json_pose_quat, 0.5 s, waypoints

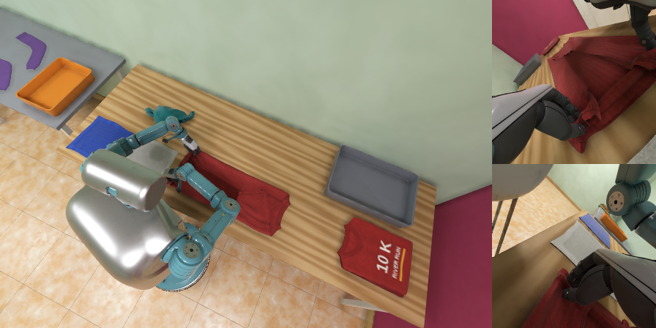R 271 177 19, 0 1 -100, -27 96 1, 11, tips 15 33 125, 21 60 125, 4 57 126. L 463 229 19, 0 0 -100, -27 96 0, 10, tips 15 -34 125, 21 -59 126, 4 -58 125. Base. Camera 90 -385 1296, 37 24 -90, 66 -74 8
{"right": {"position": [0.271, 0.177, 0.019], "rotation": [0.001, -0.138, 0.990, 0.003], "gripper": 0.011, "thumb": [0.015, 0.033, 0.125], "index": [0.021, 0.060, 0.125], "middle": [0.004, 0.057, 0.126]}, "left": {"position": [0.463, 0.229, 0.019], "rotation": [0.000, -0.135, 0.991, -0.002], "gripper": 0.010, "thumb": [0.015, -0.034, 0.125], "index": [0.021, -0.059, 0.126], "middle": [0.004, -0.058, 0.125]}, "base": [0.000, 0.000, 0.000]}

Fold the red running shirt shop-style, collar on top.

{"right": {"position": [0.273, 0.173, 0.017], "rotation": [0.001, -0.143, 0.990, 0.001], "gripper": 0.000, "thumb": [0.015, 0.037, 0.124], "index": [0.021, 0.050, 0.125], "middle": [0.004, 0.053, 0.125]}, "left": {"position": [0.463, 0.226, 0.017], "rotation": [-0.001, -0.135, 0.991, -0.001], "gripper": 0.000, "thumb": [0.015, -0.040, 0.124], "index": [0.021, -0.048, 0.124], "middle": [0.004, -0.048, 0.125]}, "base": [0.000, -0.001, 0.000]}
